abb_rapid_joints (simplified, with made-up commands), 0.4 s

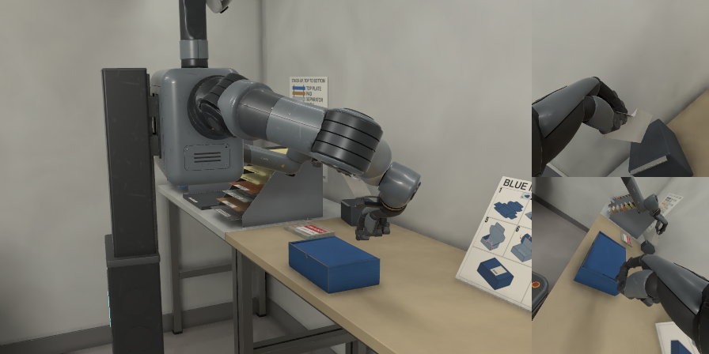R joints 41 76 -63 125 97 -36 -39, 442 -116 933, 2 13 -99, 13 98 13, 0, tips 35 77 94, 30 110 121, 6 40 65, -13 38 59. L joints 13 62 -23 69 -41 -1 99, 684 516 994, 58 15 -80, -81 4 -58, 0, tips 17 -43 122, 24 -54 123, 6 -50 124, -13 -49 121. Torso joints 738. Base. Camera -170 -1299 1344, 28 94 -18, 96 -29 -2
T_ROB_R: MoveAbsJ [40.9,75.7,-63.3,125.2,96.8,-35.7,-39.5], v10, fine, tool0;
T_ROB_R: g_MoveTo 0.0;
T_ROB_R: Set_thumb [35.2,77.1,94.5];
T_ROB_R: Set_index [29.5,110.1,120.7];
T_ROB_R: Set_middle [5.6,40.3,65.0];
T_ROB_R: Set_ring [-13.0,37.6,59.3];
T_ROB_L: MoveAbsJ [12.5,62.2,-22.7,69.5,-40.6,-0.6,99.5], v10, fine, tool0;
T_ROB_L: g_MoveTo 0.0;
T_ROB_L: Set_thumb [17.0,-42.9,121.7];
T_ROB_L: Set_index [24.1,-54.0,123.1];
T_ROB_L: Set_middle [5.6,-50.4,123.7];
T_ROB_L: Set_ring [-12.8,-49.2,121.1];
Set_torso [738.0];
Set_base [0.0,0.0,0.0];

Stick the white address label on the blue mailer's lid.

T_ROB_R: MoveAbsJ [41.2,75.2,-63.5,124.8,96.1,-35.6,-38.5], v10, fine, tool0;
T_ROB_R: Set_thumb [35.2,76.5,94.5];
T_ROB_R: Set_index [29.9,110.3,120.5];
T_ROB_R: Set_middle [5.6,40.4,65.7];
T_ROB_R: Set_ring [-12.8,37.7,59.3];
T_ROB_L: MoveAbsJ [9.7,71.8,-37.4,96.5,-31.5,-36.6,103.2], v300, fine, tool0;
T_ROB_L: g_MoveTo 0.4;
T_ROB_L: Set_thumb [20.0,-62.0,112.6];
T_ROB_L: Set_index [23.1,-42.9,118.1];
T_ROB_L: Set_middle [5.6,-43.4,119.7];
T_ROB_L: Set_ring [-13.0,-49.1,121.1];
